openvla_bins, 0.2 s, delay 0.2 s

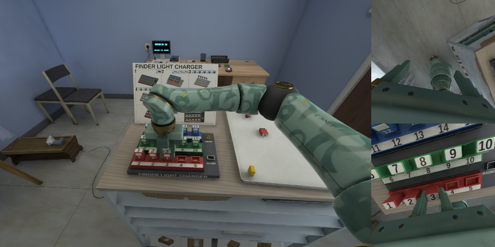R -64 107 498, -1 78 62, 100 4 -4, 29. L -457 155 185, 0 78 62, 75 -41 52, 110. Base. Head -21 39. Camera 468, 0 -78 -62

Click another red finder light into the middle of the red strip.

128 128 128 128 128 128 102 128 128 128 128 128 128 255 128 128 128 128 128
